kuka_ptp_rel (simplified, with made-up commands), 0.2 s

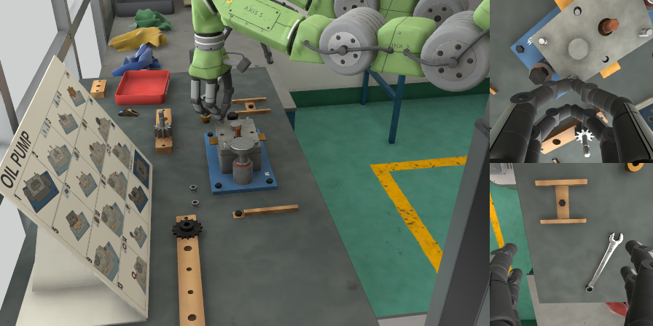R joints 33 -13 92 32 123 144 90, 445 -433 111, 0 0 -100, 100 1 0, 126, tips 18 -74 147, 18 74 146, -18 74 147, -18 -75 147. L joints -39 40 33 31 48 -131 -40, 536 -174 93, 0 0 -100, 59 81 0, 0, tips 19 7 146, 18 -7 146, -18 -5 146, -18 5 146. Torso joints 824. Base. Camera 584 834 606, -10 -84 -54, -99 12 -2

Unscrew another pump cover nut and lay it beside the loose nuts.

R: PTP_REL {A1 0.04, A2 -0.10, A3 0.13, A4 0.01, A5 -0.03, A6 0.06, A7 -0.08}
L: PTP_REL {A1 0.64, A2 -1.58, A3 3.00, A4 -1.59, A5 -0.24, A6 0.32, A7 23.92}
